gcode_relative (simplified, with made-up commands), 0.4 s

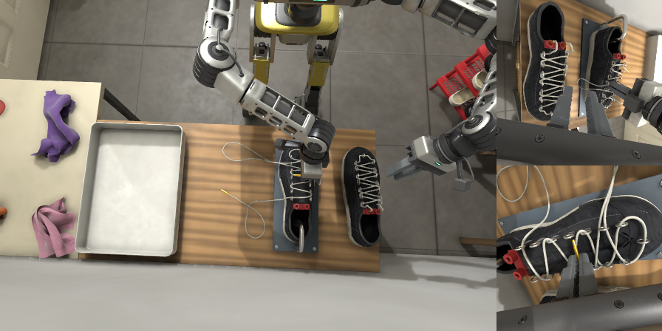R 540 19 959, 28 0 -96, -96 0 -28, 3. L 545 223 1079, 30 -50 -81, -17 -87 47, 20. Base. Camera 687 -129 1866, -18 -2 -98, -5 100 -1

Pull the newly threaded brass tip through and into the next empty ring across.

T1 G91 G1 X3.4 Y-0.7 Z0.7 A0.0 B0.0 C0.0 S0.0
